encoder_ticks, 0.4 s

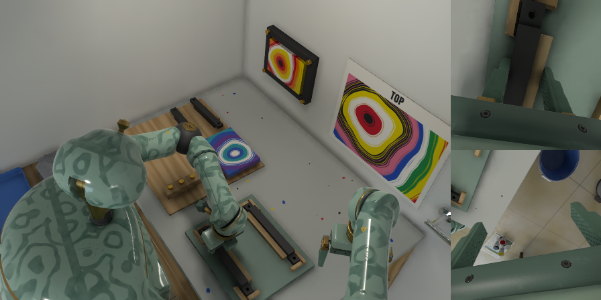R joints 123 41 -104 89 -109 114 -43, 524 -236 253, -1 0 -100, 78 -62 -1, 110. L joints 81 15 -91 114 124 -132 -116, 346 52 41, -2 23 -97, 99 12 0, 39. Torso joints 309. Base. Camera 75 -510 1118, 31 60 -74, 89 -46 0
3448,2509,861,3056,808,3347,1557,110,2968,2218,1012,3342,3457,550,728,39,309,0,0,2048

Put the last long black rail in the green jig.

3448,2509,861,3056,808,3347,1557,110,2942,2231,1022,3353,3424,560,716,0,309,0,0,2048
